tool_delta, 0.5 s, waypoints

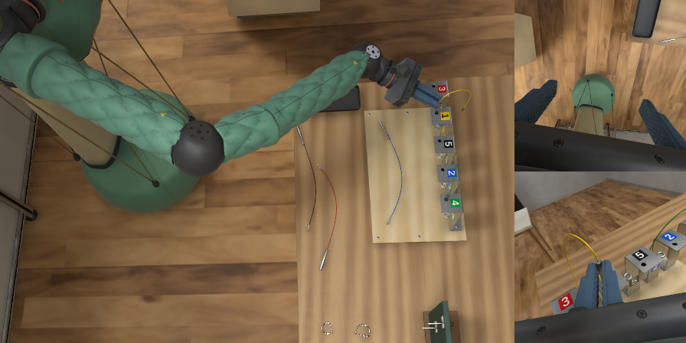R 288 1445 696, 84 38 -39, -42 0 -91, 7. L -138 1297 1002, 0 100 0, -12 0 -99, 110. Camera 1694, -10 93 34, 99 11 0

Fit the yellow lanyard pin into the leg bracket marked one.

R491500504500502501493 L500500500500500500500
